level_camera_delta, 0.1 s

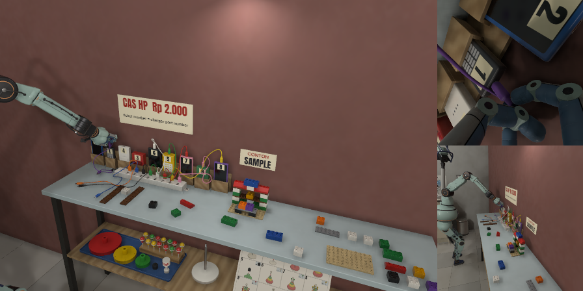R -565 684 1580, 27 66 70, 23 -75 62, 16, tips 0 29 101, 9 5 129, -9 4 129. Base. Camera 829, 1 39 92, 100 -4 0

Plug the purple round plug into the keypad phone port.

R500506499500500500485t500500500i489495492m510495492 B500500500
